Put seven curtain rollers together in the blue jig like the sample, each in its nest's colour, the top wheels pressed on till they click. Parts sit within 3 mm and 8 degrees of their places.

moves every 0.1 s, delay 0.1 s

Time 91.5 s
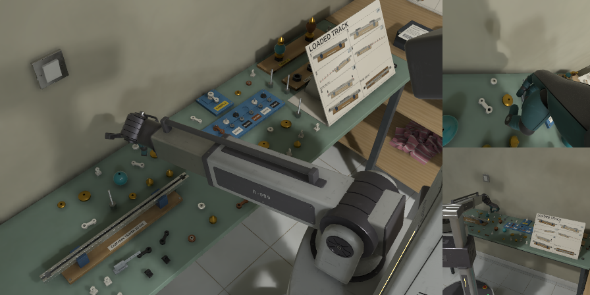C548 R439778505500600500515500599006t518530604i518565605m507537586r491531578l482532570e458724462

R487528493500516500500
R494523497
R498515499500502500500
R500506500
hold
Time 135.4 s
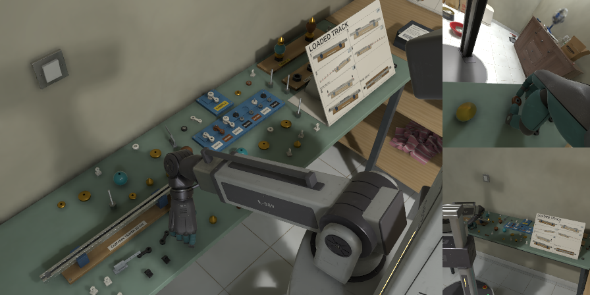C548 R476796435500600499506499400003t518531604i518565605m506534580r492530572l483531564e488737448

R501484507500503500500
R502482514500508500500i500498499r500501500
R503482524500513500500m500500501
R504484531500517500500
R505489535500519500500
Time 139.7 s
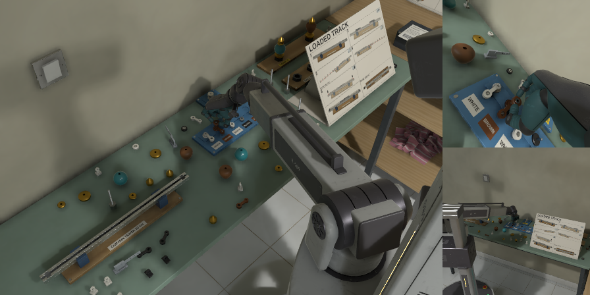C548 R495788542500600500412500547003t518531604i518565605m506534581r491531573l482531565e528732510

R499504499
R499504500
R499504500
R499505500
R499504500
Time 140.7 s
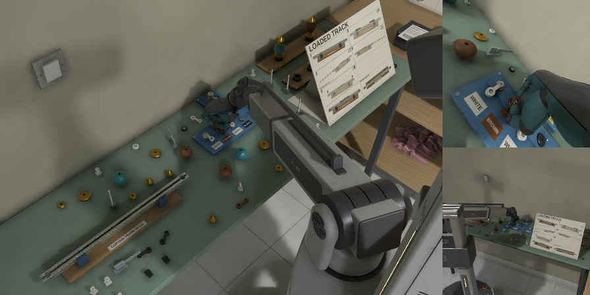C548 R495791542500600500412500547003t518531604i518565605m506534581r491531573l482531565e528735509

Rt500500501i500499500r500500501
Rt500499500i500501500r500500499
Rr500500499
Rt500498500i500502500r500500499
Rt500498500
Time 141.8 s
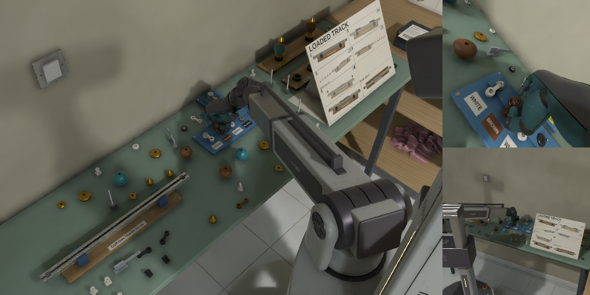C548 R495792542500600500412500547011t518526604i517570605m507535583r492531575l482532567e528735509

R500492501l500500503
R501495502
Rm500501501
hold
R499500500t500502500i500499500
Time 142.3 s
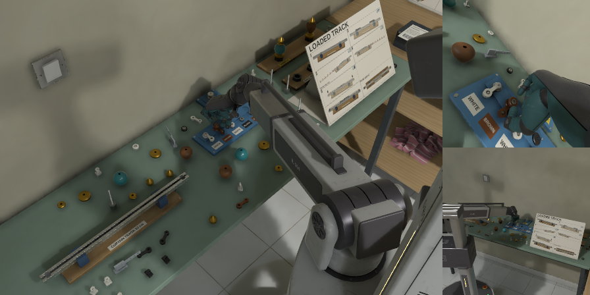C548 R495789543500600500412500547012t518526604i517570605m507536587r492532578l482532570e528732510

Rt500505500i501495500
Rt500508500i501492499
Rt500510500i501490499
Rt500504499i500497499m500500499
Rt501510494i502489493m500499497r500499497l501500498
Rt500495500i500498500m499500500r500499500l501500500
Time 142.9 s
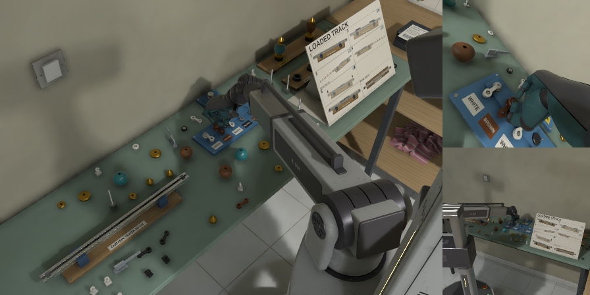C548 R495789543500600500412500547000t518536604i519561604m507536587r492532578l482532570e528732510

Rt500497502i500499501m500500501
Rt499498503
hold
Rt500505497i501494497r500500499
Rt502515490i503485490m500499496r500499497l501500498
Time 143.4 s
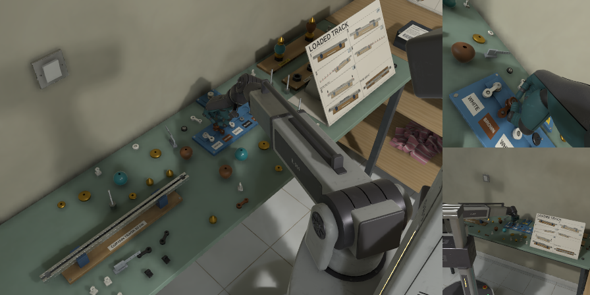C548 R495789543500600500412500547000t517536604i519558604m507536587r492531578l482532570e528732510

Rt500502499i500499499m499500500r499500500l500501501
R499503500t500497503i499506503
R499506500m500501502r500501501
R499509500t500498502
R500511500
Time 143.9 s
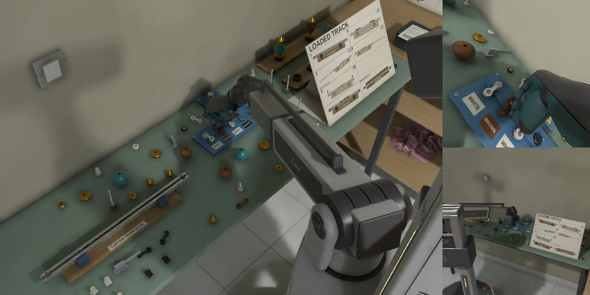C548 R495790543500600500412500547000t518539603i519556602m506536586r491531578l482532570e528733510

R500513500i499502502
R499514501500500500500t500498503i499502504
R499513501i499504506
Rt500496506i498506507
R500511500t500495507i498507508
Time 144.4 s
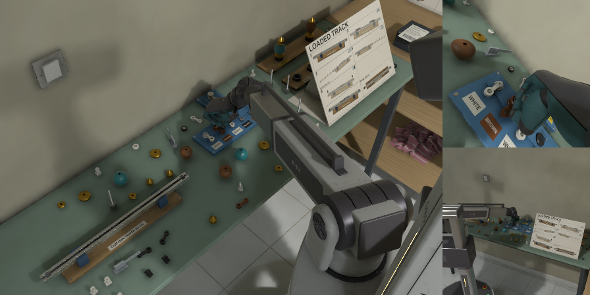C548 R495791543499600500412499548000t517541599i520554599m506536587r492532578l482533570e528735510

R500508500i497508508
R500503500t500494508i497509509
R500497500t500492508i497511509
R500492501t501487508i497516508
R500490501t500485504i496519505
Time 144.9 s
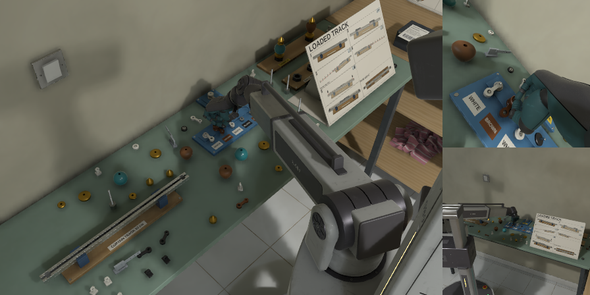C548 R495790542500600500412500547000t517538605i519557605m506536587r492532578l482533570e528733510

R499492500t501491500i498512500
Rt500499496i501499497
Rt500504495i502493496
Ri501493497
R499499500
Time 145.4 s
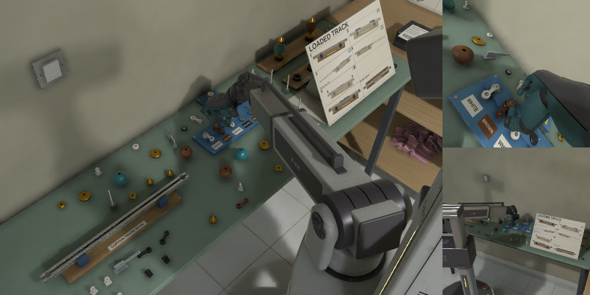C548 R495787543500600500412500547011t518527606i517570607m506536587r492532578l482533570e528731510

R499493500
R496486499500502500500t499497500i500499499
R486482496500508500500t500501499i501495498m500499498r500499497l501499499
R474483492499516500500t500498500i500501500m499500500r500500499l501500500
R462486488498523501500t500499500m500500501l500500501
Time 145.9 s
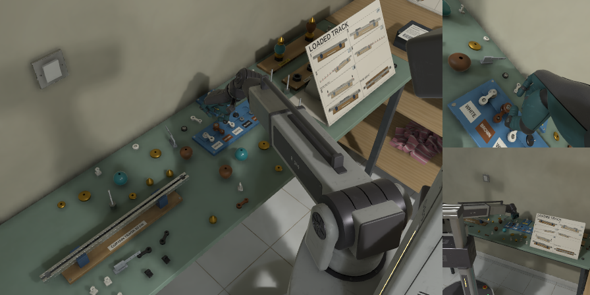C548 R493781542500600500415500552007t517528604i518565605m506536586r492531578l482532570e526726508

R454491486499527502500
R450495484499529502500t500498500i499503500
R450498484499530502500
R451499485499530503500t500498500i500503500
R450501485500530503500i500502500
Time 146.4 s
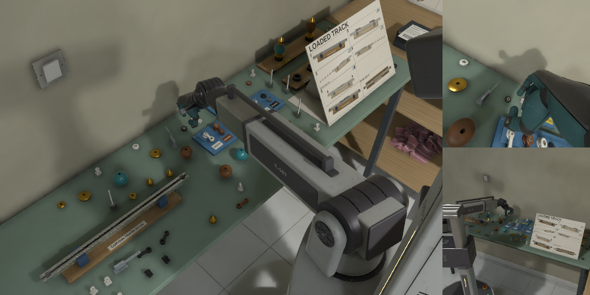C548 R468777534496600497450500587011t517527604i517568605m507536587r492532578l481532571e500722492

R450503485500530503500t500498500i500502500
R451505485500530503500
R453510485500529503500
R455515486501527503500
R465520490501521502500
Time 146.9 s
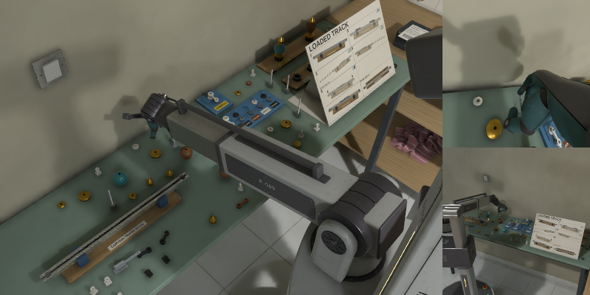C548 R441779525489599501504500600014t518524604i517571605m507536587r492532578l481532571e467725480

R476523493500515502500
R488521496500508501500
R496517499500503500500
R499510500
hold
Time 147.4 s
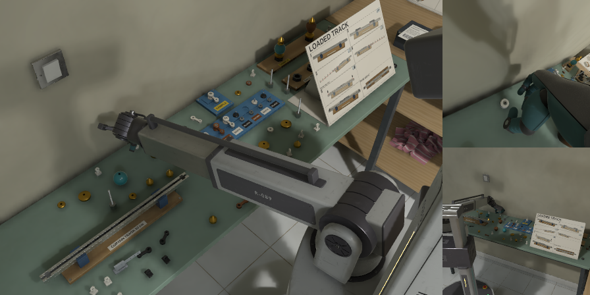C548 R430790522487599505529499596014t518524604i517571605m507536587r492532578l481532571e450735477

hold
R500500500
hold
hold
R501500501
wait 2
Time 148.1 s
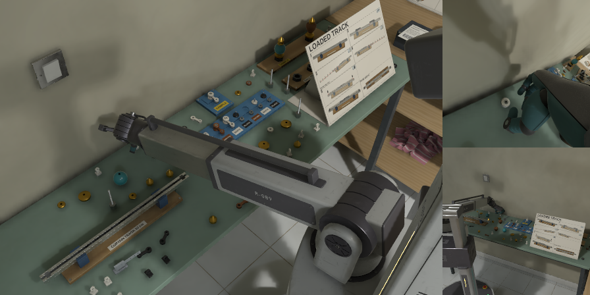C548 R430791522487599504528499596014t518524604i517571605m507536587r492532578l481532571e451736477

hold
R495503502
R492507503
R492513503
R494518503
R496517502
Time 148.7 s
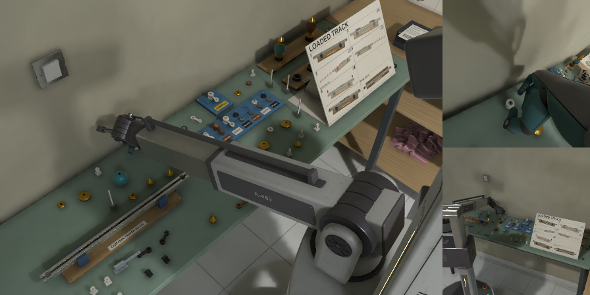C548 R427794523487599504528499596014t518524604i517571605m507536587r492532578l481532571e448739478

R499513500
R500506500
hold
R500503500t500503501i500498501
Rt500505501i500496501
hold
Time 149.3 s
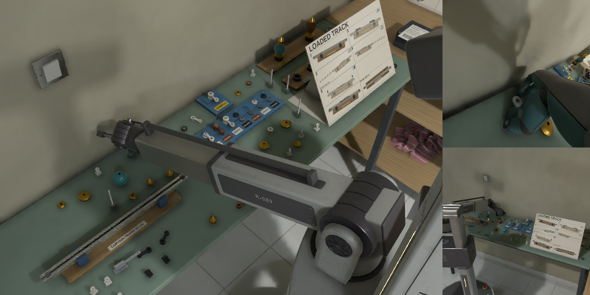C548 R426799524487599505528499596014t518525603i518571604m507536587r492532578l481532571e447743479

Ri500496500
Ri500496500
Rt500502500i501496500
Rt500502500i501496500
Rt500503501i501496500
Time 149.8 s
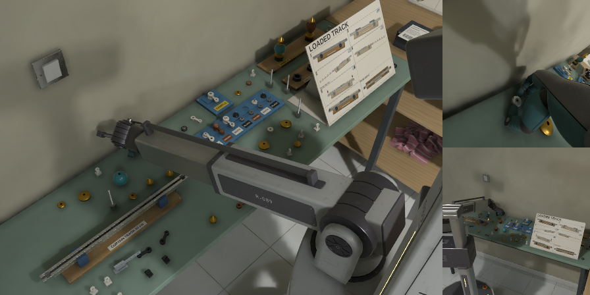C548 R426799523487599505528499596007t518529604i518565604m507536587r492532578l481532571e447743479

Rt500500501i499500500
Rt500501499i500499499m500499498r500499498l501500498
Rt500501499m500498496r500499496l501499497
Rt500502500i500497500m500498496l502499496
Rm500498496r500499496l501499497
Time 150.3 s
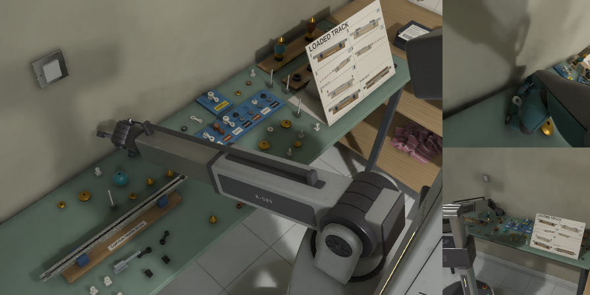C548 R427799523487599504528500596004t518530603i518563604m507535584r492531576l482531568e447743479

Rm500499496r500499496l501500497
hold
R500502500
R500499500i500498499m500500499r500500498
R500495501
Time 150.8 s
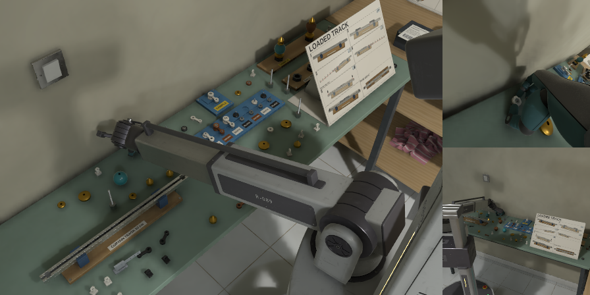C548 R427799523487599504528499596003t518531604i518563605m507534580r492530572l482531564e447743478

R499493501t499500499r500500499
R500492500l501500501
R500492500m500500501r499500500
R502490501
R507487502
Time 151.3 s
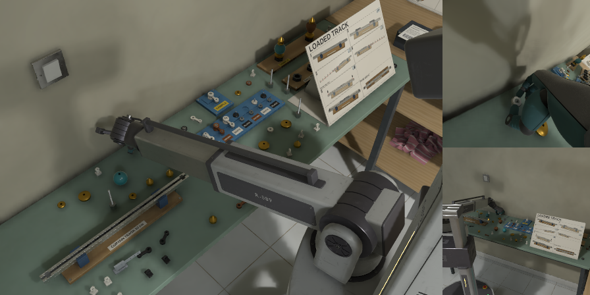C548 R427795523487599504528499596003t517530604i518563605m507534580r492530572l483531565e447740478

R515486503
R525486504499499500500l501501501
R532488506
R535492507
R535495507
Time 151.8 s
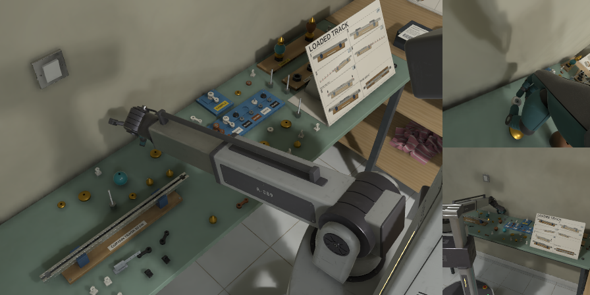C548 R439787526487599504527500596003t517530604i518563605m507534580r491530572l482531565e458733480

R535497506500499500500
R536498507
R535498507
R534499506
R536500507
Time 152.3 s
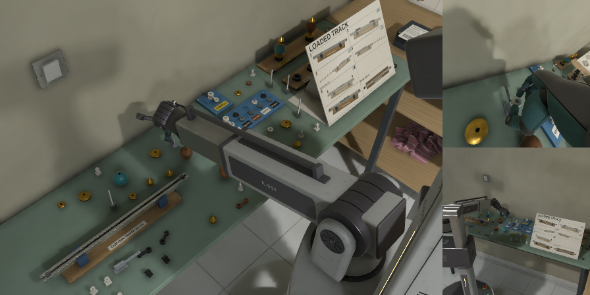C548 R459786529487599503526500596003t517530604i518563605m507534580r491530572l482531565e476731482

R535500507500499500500
R535500506
R534501506
R534501506
R528503505
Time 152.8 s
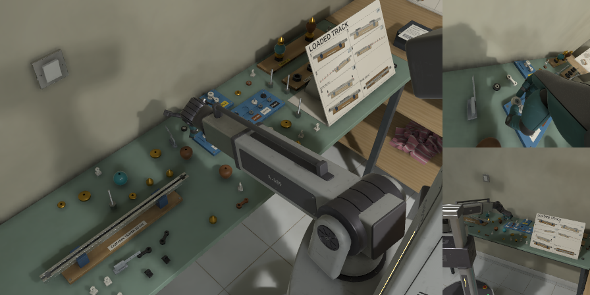C548 R479786533486599503525500597003t517530604i518563605m507534580r491530572l482531565e494731483

R519506504500499499500
R510505503
R503502501
hold
hold
hold
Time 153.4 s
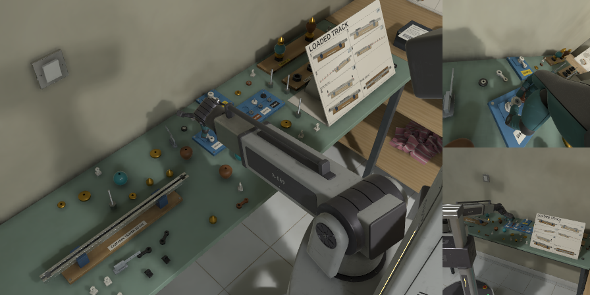C548 R486788534487599503524500597003t517530604i518563605m507534580r491530572l482531565e502732484

R498502499
R497504499
R498505499
R499505500
R499505500
R499504500
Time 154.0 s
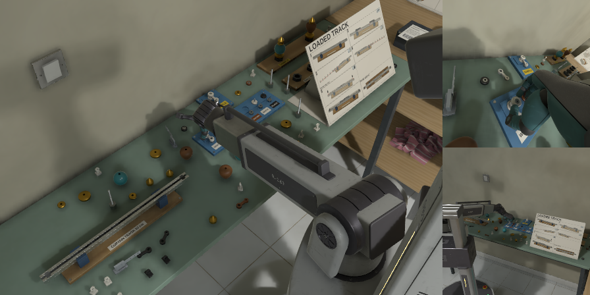C548 R486790534487599503524500597003t517530604i518563605m507534580r491530572l482531565e502733484

R500504500
R500505500
hold
hold
hold
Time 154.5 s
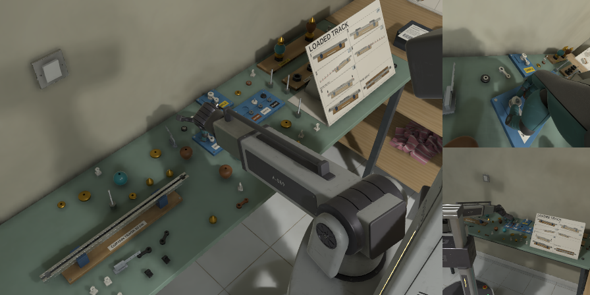C548 R486792534487599503525500597003t517530604i518563604m507534580r491530572l482531565e502735484

Rt500501500i500499500r500499500
Rt500501500r500499500l500500501
Rt500499500i500501500r500500499l500500499
Rr500501499l500500499
Rt500498500i500501500l501500500
Rt500498500i500501500l500500501
Rt500496500i500503500
Ri499505500m500500501r500500501l500500501
Rt500498500m500501503r500500502l500501502
Rr500500504l501501504
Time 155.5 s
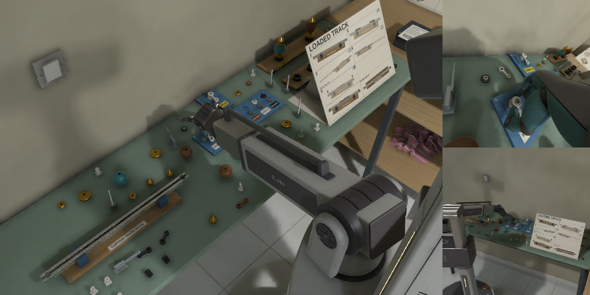C548 R486792534487599503525500597010t517526604i518567605m507534581r492531572l481531565e502735484

R499499500m500501503r500501503l501501504
R499495500m500501503r500501503l501501504
R499492500
R500494500499500497500m499501502
R501497499498500493500l500500501
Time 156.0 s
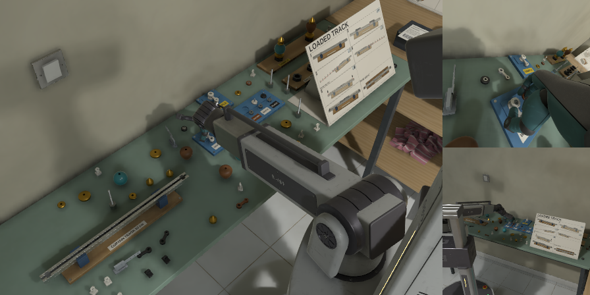C548 R486790534487599503525500597012t517525604i517570605m507535585r492532578l482532570e502734484

R500499499498500491500m500501501
R499500500498500492500m500501501
R499500500499500495500
hold
hold
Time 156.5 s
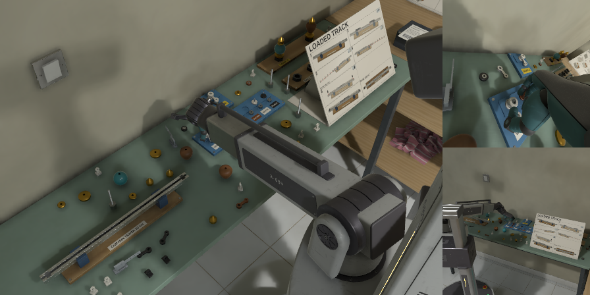C548 R486789533499600500525500597013t517525604i517570605m506536587r492532578l482532570e497732485

Rt500501500i500499500
Rt500505500i501495500
Rt500508501i501492500
Rt500511500i501490499
Rt500504499i500497498
Rt501511494i502488493m500499497r500499497l501500498
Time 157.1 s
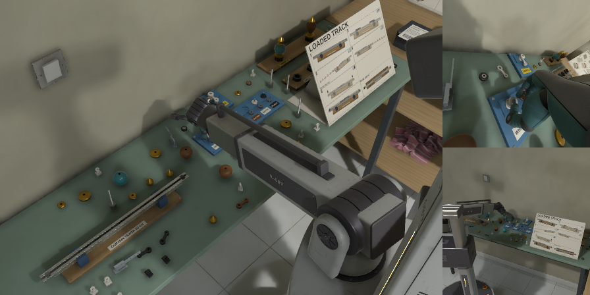C548 R486789533500600500525500597000t517535604i518561604m506536587r492532578l482532570e497732485

Rt500495500i500498500m500500501r500499500l501500500
Rt500497501i500499501m500500501l500500501
Rt499498503
Rt500502501
Rt500504499i500498499
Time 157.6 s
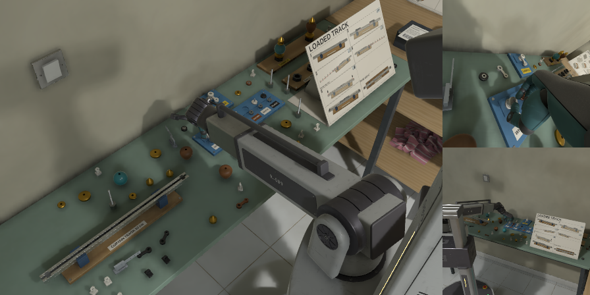C548 R486789533500600500525500597000t517535604i519558603m506536587r492531578l482532570e497732485

Rt502512493i503488493m500499497r500499497l501500498
Rt500501501i500501501m500500499r500500499l501501500
R499503500t499498501m500501500
R499506500t499497502i499505503
R499509501m500500501l500500501
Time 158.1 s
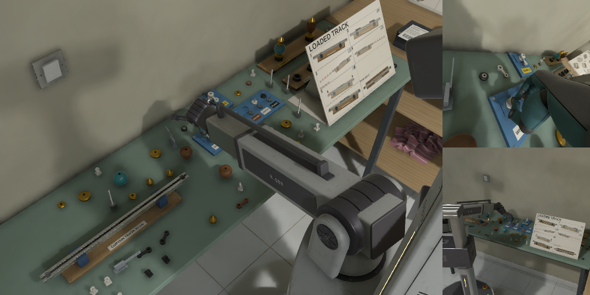C548 R486790533500600500525500597000t517539603i519557603m506536586r492531578l482532570e497733485

R500512500t500499501
R500514500i499502502
R499514500t501498503i499503503
R499514500t501498504i499503504
Ri499504505
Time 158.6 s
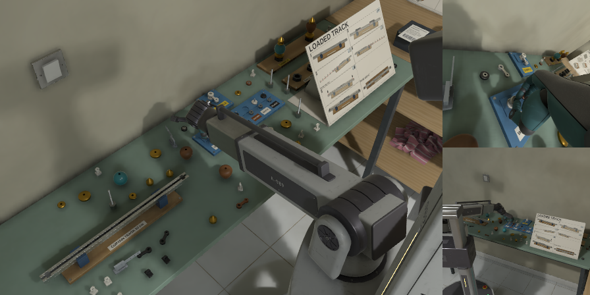C548 R486791533499600501524499597000t517540601i520556600m506536587r492531578l482532570e497735485

R500512500t501500503i499501503m500500499
R500510500t501503501i500497501m500499496r500499496l501500497
R500504500t502506499i501494499m500498496l502499496
R500497500l502500497
R500491500t501500501i500500501r500500499l501500500
R499487500t500492502i499507503m500501502r500500502l500501502
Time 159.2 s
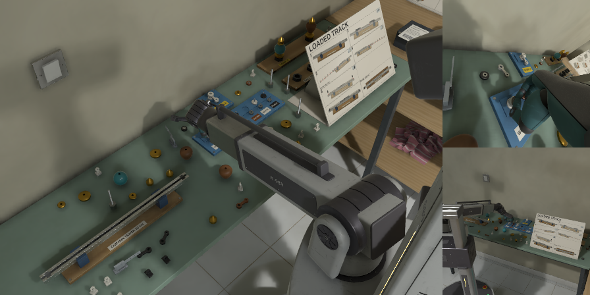C548 R486791533499600500525500597000t518543601i520554601m506535583r492530575l483531567e497734485

R499491500t499488503i498512504m500501503r499501503
Rt499489503m500501503l500501502
Rt500493502m500501502l500500502
Rt500497500l500500502
R500499500
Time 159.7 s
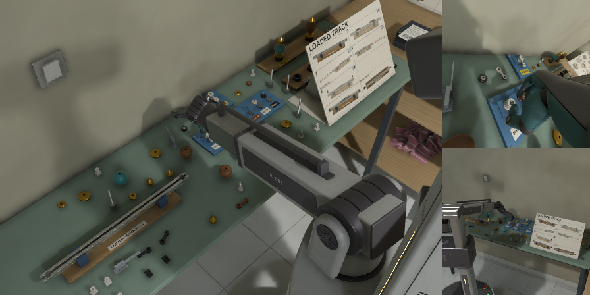C548 R486787533499600500525500597004t517531604i518565605m506535586r491531578l482532569e497731485

R499492500
R498484498
R492478489500497500500
R486476478500493500500
R479481466500490499500
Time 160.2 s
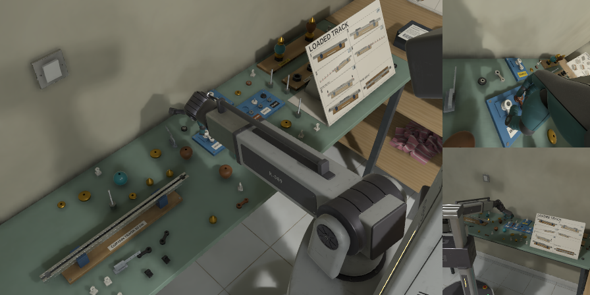C548 R485780531500600500523500597007t518529604i518566605m506536587r491531578l482532570e496725483

R474486458499488499500
R472492455499487500500
R471497454499487501500
R471500453499487500500
R471501454499486500500
